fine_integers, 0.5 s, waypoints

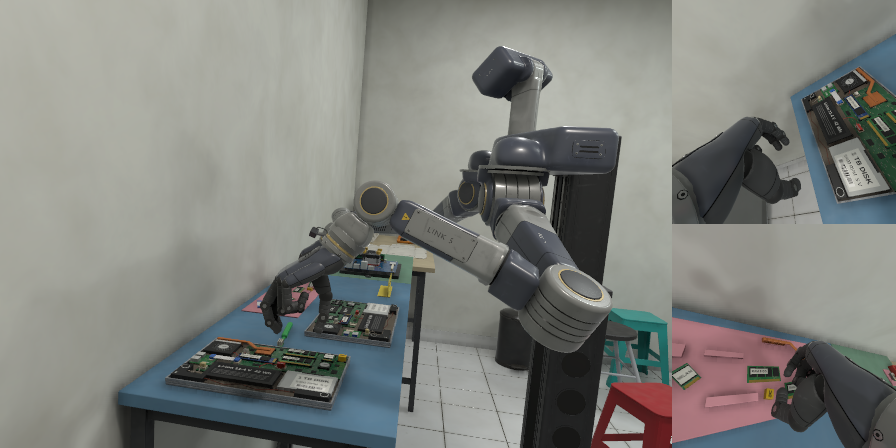R 594 -336 47, 2 3 -100, 86 -52 1, 8, tips 17 30 106, 18 64 108, 6 43 74, -10 40 66, -21 39 60. L 434 426 153, 0 0 -100, -98 -20 0, 52, tips 15 -13 124, 24 -80 125, 7 -80 125, -10 -40 66, -22 -39 60. Base. Camera 260 1132 404, 17 -98 -11, -98 -18 7
59377,-33574,4729,-27255,-15371,-516,814,1729,3021,10592,1767,6354,10764,633,4316,7434,-984,3971,6596,-2149,3865,5966,43399,42639,15260,-24327,19872,39,5166,1500,-1323,12415,2387,-7990,12517,661,-7988,12540,-1020,-3995,6609,-2164,-3897,5957,0,0,0

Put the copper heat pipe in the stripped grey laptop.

68064,-41222,4047,-29187,-11746,-138,835,1734,2976,10600,1759,6273,10707,618,4353,7391,-989,3957,6598,-2110,3891,5944,43384,42653,15231,-24336,19881,32,5199,1504,-1265,12415,2385,-7987,12522,664,-7984,12541,-1026,-3987,6612,-2142,-3947,5970,-14,4,-2
